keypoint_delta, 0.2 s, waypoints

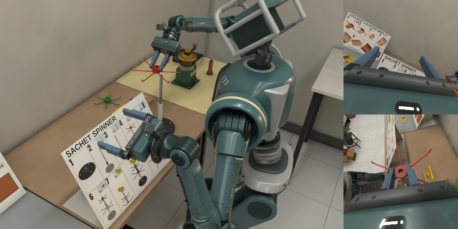R -29 690 1278, -38 62 -69, -88 -1 48, 31. L -123 599 758, -87 7 49, 45 -29 85, 110. Base. Camera 1004, 3 58 81, 100 -5 0

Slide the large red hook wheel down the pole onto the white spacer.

R521513507472500514527500484 B500500500
